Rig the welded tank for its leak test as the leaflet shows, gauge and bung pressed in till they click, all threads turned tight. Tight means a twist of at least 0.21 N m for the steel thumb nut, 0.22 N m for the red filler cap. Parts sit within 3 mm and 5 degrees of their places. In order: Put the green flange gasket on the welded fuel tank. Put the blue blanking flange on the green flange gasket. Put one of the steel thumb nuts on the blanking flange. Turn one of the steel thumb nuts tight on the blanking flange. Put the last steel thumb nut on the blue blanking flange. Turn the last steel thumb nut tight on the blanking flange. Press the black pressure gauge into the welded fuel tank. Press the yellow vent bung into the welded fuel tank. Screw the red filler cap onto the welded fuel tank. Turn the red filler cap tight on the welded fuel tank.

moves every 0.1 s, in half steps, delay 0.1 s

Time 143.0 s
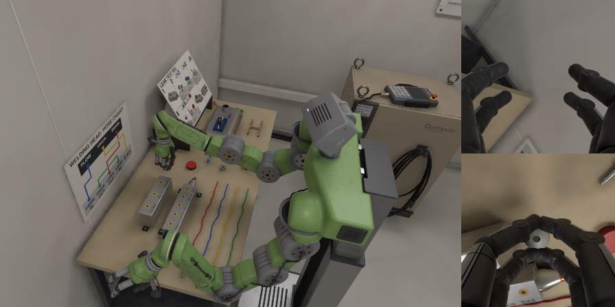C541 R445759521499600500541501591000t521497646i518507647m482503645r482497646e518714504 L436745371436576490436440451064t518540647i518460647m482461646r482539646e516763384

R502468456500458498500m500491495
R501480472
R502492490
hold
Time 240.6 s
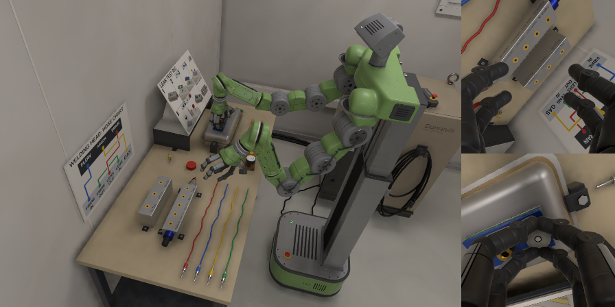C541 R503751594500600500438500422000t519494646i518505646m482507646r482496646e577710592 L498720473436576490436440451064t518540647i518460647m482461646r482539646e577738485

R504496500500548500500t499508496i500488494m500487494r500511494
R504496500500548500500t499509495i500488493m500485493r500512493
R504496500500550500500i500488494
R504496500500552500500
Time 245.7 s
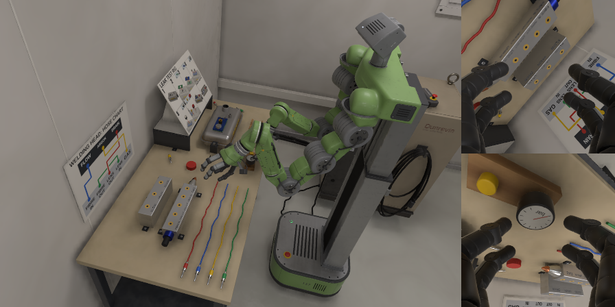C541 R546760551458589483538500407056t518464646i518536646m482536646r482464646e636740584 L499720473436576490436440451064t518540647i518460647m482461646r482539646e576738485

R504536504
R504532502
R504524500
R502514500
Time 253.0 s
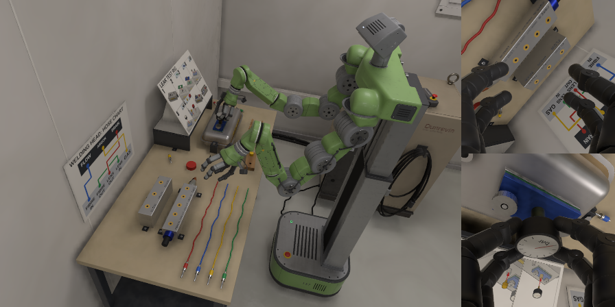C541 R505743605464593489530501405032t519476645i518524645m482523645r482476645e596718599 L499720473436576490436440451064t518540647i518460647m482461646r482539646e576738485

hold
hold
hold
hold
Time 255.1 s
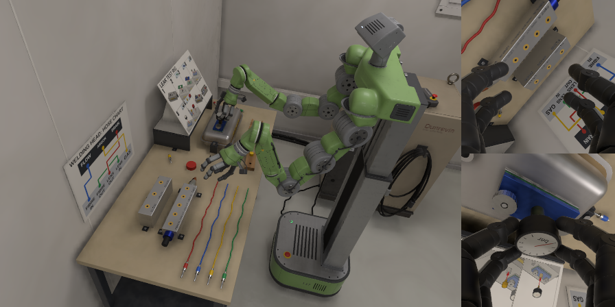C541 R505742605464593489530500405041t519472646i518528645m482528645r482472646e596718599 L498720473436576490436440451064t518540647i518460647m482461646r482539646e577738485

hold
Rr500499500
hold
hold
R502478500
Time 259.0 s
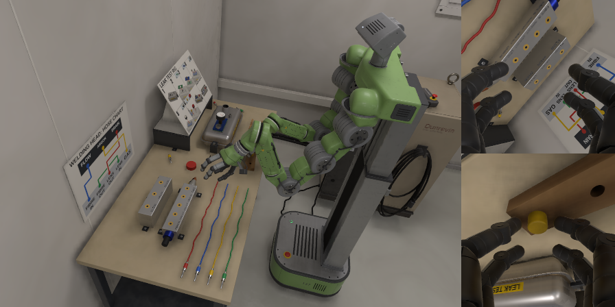C541 R545771570468591525439500421033t518476647i518524646m482524646r482476646e631743581 L499720473436576490436440451064t518540647i518460647m482461646r482539646e576738485

Rt500505500i500496500m500496500r500504500
Rt500505500i500496500m500496500r500504500
Rt500505500m500496500r500504500
Rt500505500i500496500m500496500r500504500
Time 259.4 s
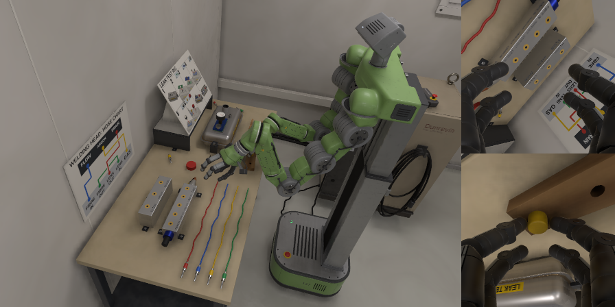C541 R545771570468591525439500421022t518482647i518520646m482520646r482480646e631743581 L499720473436576490436440451064t518540647i518460647m482461646r482539646e576738485

Rt501500500i500501500m500496500r500504500
Ri500501500m500496500r500504500
Rt500499499m500496500r500504500
Rm500496500r500504500
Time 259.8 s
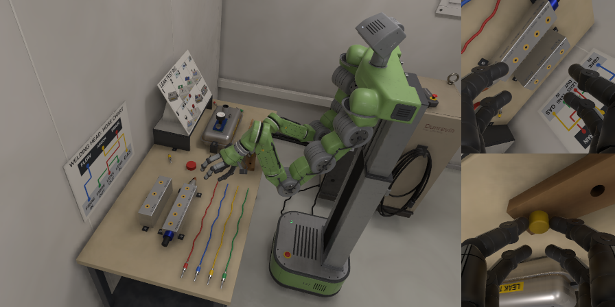C541 R545771570468591525439500421020t519484647i518520646m482515646r482485646e631743581 L499720473436576490436440451064t518540647i518460647m482461646r482539646e576738485

Rm500496500r500504500
Rm500496500r500504500
Rt500499500m500496500r500504500
Rm500496500r500504500
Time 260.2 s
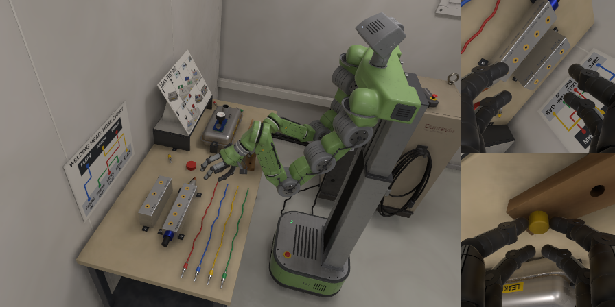C541 R545771570468591525439500421021t518483646i518520646m482510646r482490646e631743581 L499720473436576490436440451064t518540647i518460647m482461646r482539646e576738485

Rm500496500r500504500
Ri500499500m500499500r500501500
Rt500511496i500483494m500485492r500515492
Rt500522490i500468485m500471481r500529481
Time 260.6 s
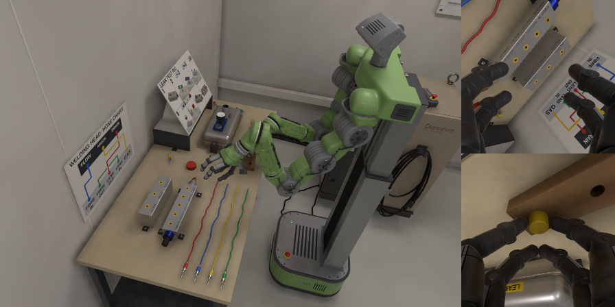C541 R545771570468591525439500421022t518482646i518520646m482507647r482493647e631743581 L499720473436576490436440451064t518540647i518460647m482461646r482539646e576738485

Rt500525487i500466481m500467477r500533477
R502496500t500524488i500468482m500469479r500532479
R502482500i500468482m500469479
R502466504
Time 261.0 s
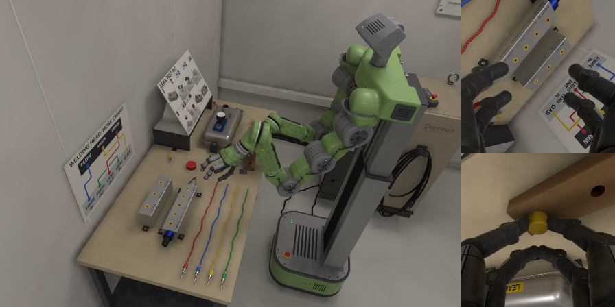C541 R545771570468591525439500421015t518485645i518516645m482505645r482495645e631743581 L499720473436576490436440451064t518540647i518460647m482461646r482539646e576738485

R501458516t500520490i500471485m500472482r500528482
R498456534t500514494i500479491m500480489r500520489
R491452562t500511496i500483493m500483492r500517492
R484450587
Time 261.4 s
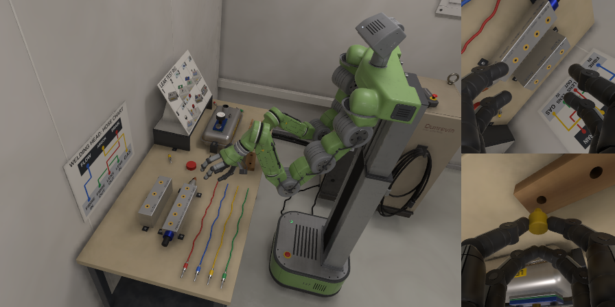C541 R545764573468591524439500421015t518485645i518516645m482505645r482495645e630740582 L499720473436576490436440451064t518540647i518460647m482461646r482539646e577738485

R477452601500498500500r500517491
R471454605500496500500t500516493i500479491m500479488r500521488
R463458602502496500500t500519492i500475488m500475485r500525485
R457460600502496500500t500521490i500471485m500472482r500529482
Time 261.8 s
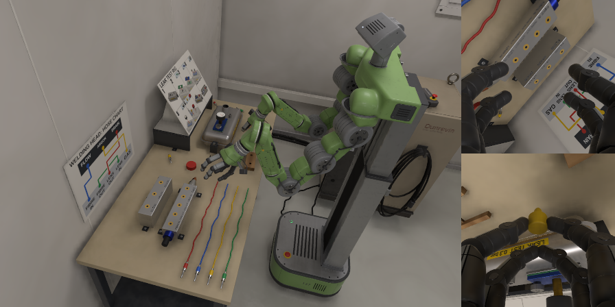C541 R540754592467592523441499420016t518484646i518516646m482505645r482495645e626737586 L499720473436576490436440451064t518540647i518460647m482461646r482539646e576738485

R449464596502496500500t500524488i500467482m500468478r500532478e445470529
R443466593t500526486i500464479m500465475r500535475e440468533
R438468589502496502500t500527485i500462477m500464473r500536473e434466535
R434470583e436466537
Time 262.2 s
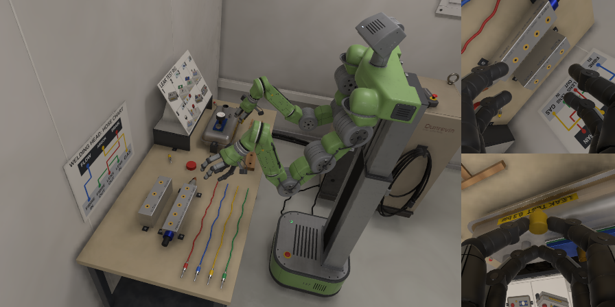C541 R529746612468592523443500418015t518485646i518516645m482505645r482495645e615731592 L499720473436576490436440451064t518540647i518460647m482461646r482539646e577738485

R441478567500498502500
R456488546
R473496525
R485500511
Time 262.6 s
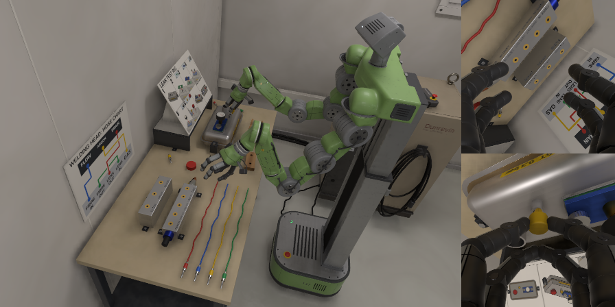C541 R517742627467592522444500417014t518486645i518516645m482505645r482495645e603724599 L498720473436576490436440451064t518540647i518460647m482461646r482539646e577738485

R496502504t500524487i500465480m500467477r500533476
Rt500518491i500473487m500474484r500526484
Rt500511495i500482493m500483491r500517491
R502500500i500483493
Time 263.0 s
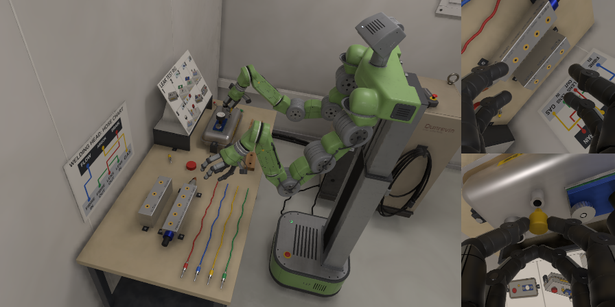C541 R515743628467592522444500417015t518485645i518516645m482505645r482495645e602724600 L499720473436576490436440451064t518540647i518460647m482461646r482539646e577738485

Rm500483491
hold
R504500500
R504506500
R504514500502500500500
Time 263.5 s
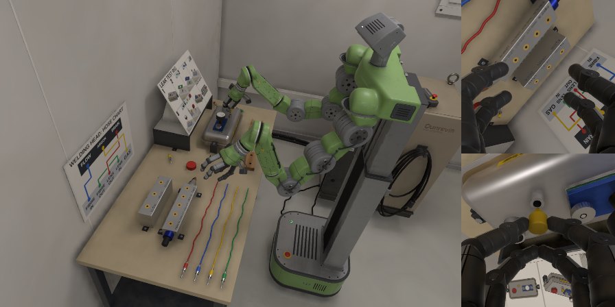C541 R515743628466592522444500417016t518485646i518516646m482505645r482495645e602724600 L499720473436576490436440451064t518540647i518460647m482461646r482539646e577738485

R504516500
R504514500
R502510500
R502508500
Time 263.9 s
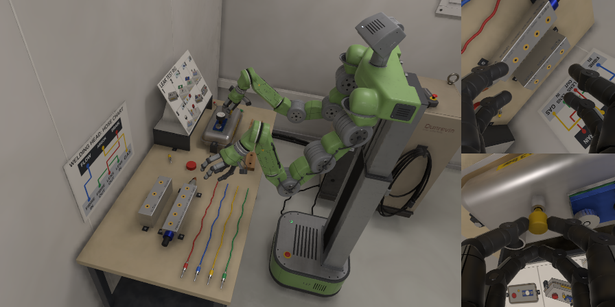C541 R516746628467591523444501417016t518485646i518516646m482505645r482495645e603726599 L499720473436576490436440451064t518540647i518460647m482461646r482539646e577738485

R502504500
R504504500
Rt500515494i500479491m500479488r500521488
Rt500518492i500475488m500475485r500525485
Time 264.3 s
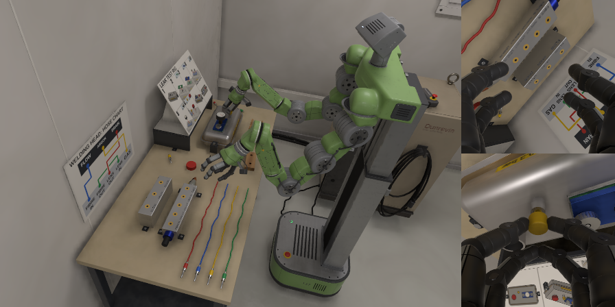C541 R516747628466591523444500417016t518485646i518516646m482505645r482495645e603726599 L499720473436576490436440451064t518540647i518460647m482461646r482539646e577738485

Rt500522489i500469483m500470480r500530480
R502510500t500525487i500466481m500467477r500533477
R502516500t500527485i500463477m500464473r500536473
R502522500i500463478
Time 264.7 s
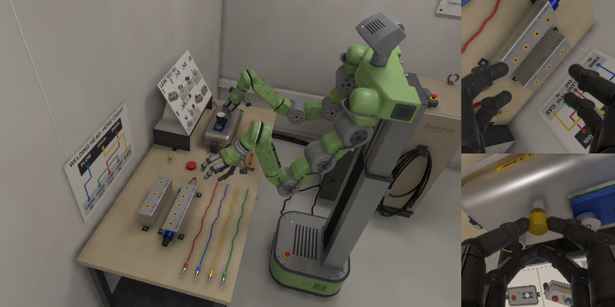C541 R516747628466591523444500417015t518485645i518516645m482505645r482495645e603726599 L499720473436576490436440451064t518540647i518460647m482461646r482539646e577738485

R502524500
R502526500
R502530500
R500532502
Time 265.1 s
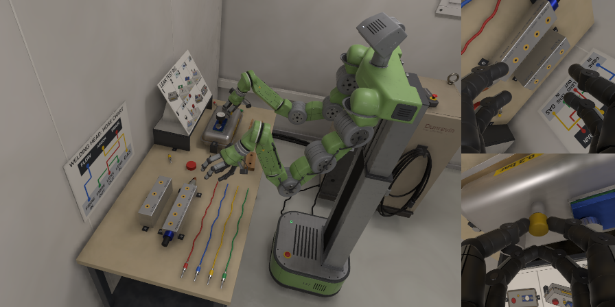C541 R516749628466591524444500417014t518486645i518516645m482505645r482495645e604727599 L499719472436576490436440451064t518540647i518460647m482461646r482539646e577738485

R500532502
hold
hold
R502514500
R502502500
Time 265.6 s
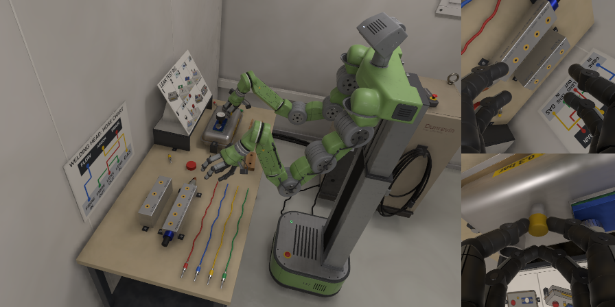C541 R516750628466591523444500417014t517486645i518515644m482505645r482495645e604728599 L499719473436576490436440451064t518540647i518460647m482461646r482539646e577738485

R502498500
R502494500
hold
hold
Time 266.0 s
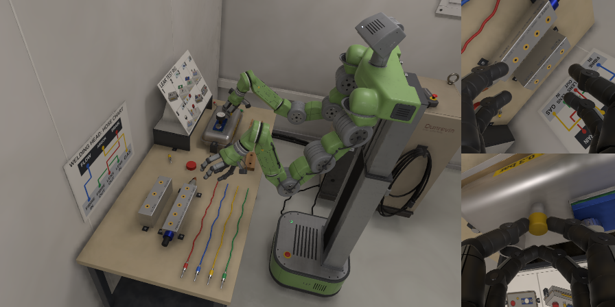C541 R515750628467592523444501417014t518485645i518515645m482505645r482495645e603727599 L498720473436576490436440451064t518540647i518460647m482461646r482539646e577738485

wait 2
Rt500514494i500479491m500480489r500520489
R502494500t499500500i500499500m500499500r500501500
Rt500499500i500501500m500501500r500499500
Rt500499500i500501500m500501500r500499500
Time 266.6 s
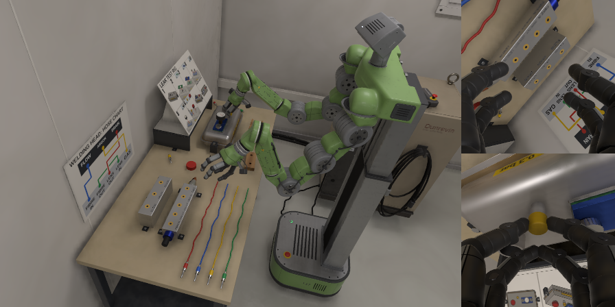C541 R515749628467591523444501417016t518484646i518516646m482505645r482494646e604727599 L499720473436576490436440451064t518540647i518460647m482461646r482539646e577738485

Rt500499499i500501499m500501499r500499499
Rt500498499i500502499m500502499r500498499
Rt500492500i500509500m500512500r500488500
Rt501492501m500515501r500485501
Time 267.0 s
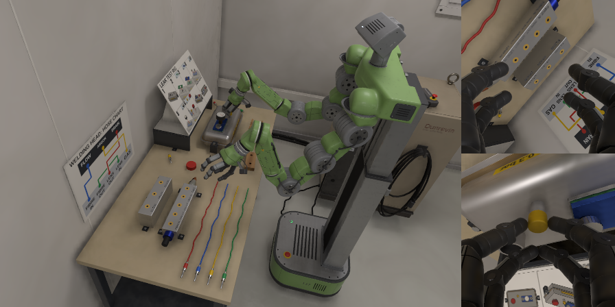C541 R515749628466591523444501417021t518482645i518518645m482508645r482492645e604727599 L499720473436576490436440451064t518540647i518460647m482461646r482539646e577738485

Rt501495501i500505501m500513501r500487501
Rt500500501i500500501m500508501
hold
Rr500498500
